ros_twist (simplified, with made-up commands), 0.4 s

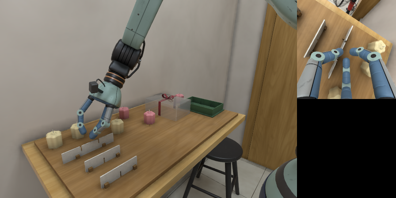R 436 235 846, -3 56 -83, 100 5 -1, 18, tips 0 -17 147, 15 8 146, -15 8 146. Base. Camera -7 412 1086, 71 -64 -30, -67 -74 0

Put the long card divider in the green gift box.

twist: {linear: {x: -0.020, y: 0.016, z: -0.046}, angular: {x: -0.01, y: -0.02, z: 0.02}}
gripper: {position: 0.018}
thumb: {thumb_x: 0.000, thumb_y: 0.000, thumb_z: 0.000}
index: {index_x: 0.000, index_y: 0.000, index_z: 0.000}
middle: {middle_x: 0.000, middle_y: 0.000, middle_z: 0.000}
cmd_vel: {linear: {x: 0.000, y: 0.000}, angular: {z: 0.000}}
